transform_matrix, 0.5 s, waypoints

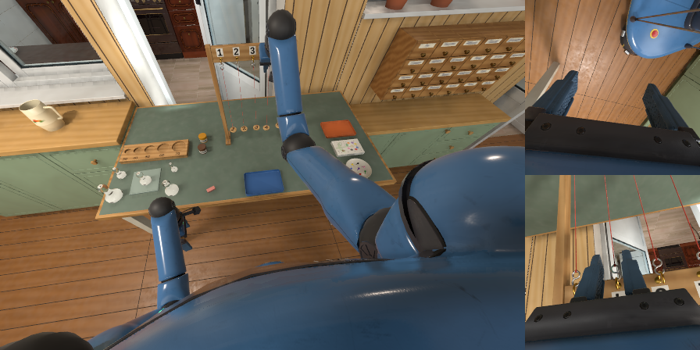R 774 -281 1185, 64 -13 -76, 19 98 0, 28. L 388 217 759, -17 0 -98, -98 -4 17, 94. Camera 97 -22 1552, 51 -17 -84, -32 -95 0
right matrix: -0.748 0.191 0.636 0.774 0.143 0.982 -0.126 -0.281 -0.648 -0.003 -0.761 1.185; gripper: 0.028
left matrix: 0.041 -0.984 -0.175 0.388 -0.999 -0.041 -0.003 0.217 -0.004 0.175 -0.985 0.759; gripper: 0.094

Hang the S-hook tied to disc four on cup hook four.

right matrix: -0.746 0.191 0.638 0.773 0.149 0.982 -0.119 -0.281 -0.649 0.006 -0.760 1.185; gripper: 0.034
left matrix: 0.041 -0.984 -0.175 0.388 -0.999 -0.041 -0.003 0.216 -0.004 0.175 -0.985 0.760
